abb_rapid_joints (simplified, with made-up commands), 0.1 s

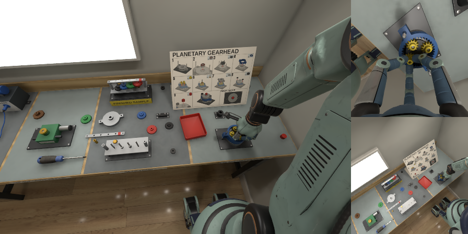R joints 19 16 135 4 19 42, 304 -116 75, 2 -3 -100, 45 -89 4, 12, tips 0 -11 146, 13 8 147, -13 7 147. Torso joints 267. Base. Head -6 58. Camera 42 203 700, 53 -5 -85, -10 -99 0
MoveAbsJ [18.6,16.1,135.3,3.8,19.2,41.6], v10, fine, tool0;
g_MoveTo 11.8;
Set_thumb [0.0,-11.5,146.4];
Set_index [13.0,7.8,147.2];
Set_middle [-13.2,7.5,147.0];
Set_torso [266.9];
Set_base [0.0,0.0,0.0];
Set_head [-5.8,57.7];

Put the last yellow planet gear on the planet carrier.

MoveAbsJ [18.5,16.6,135.3,3.9,18.7,41.5], v20, fine, tool0;
g_MoveTo 0.0;
Set_thumb [0.0,-0.4,140.6];
Set_index [-1.9,-1.7,138.5];
Set_middle [2.7,-0.8,138.2];
Set_base [0.0,0.1,0.0];
